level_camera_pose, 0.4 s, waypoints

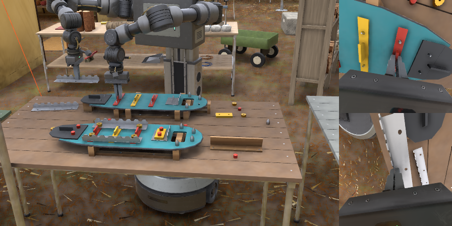R -493 603 1834, 0 100 0, -14 0 -99, 2. L -268 662 1701, 0 100 0, -99 0 14, 5. Base. Camera 734, -1 41 91, 100 3 0
R377651709500600500486500401002 L433666675500600500401500514005 B500500500

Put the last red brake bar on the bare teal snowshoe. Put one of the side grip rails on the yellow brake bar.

R377651709500600500486500401000 L433667675500600500401500514022
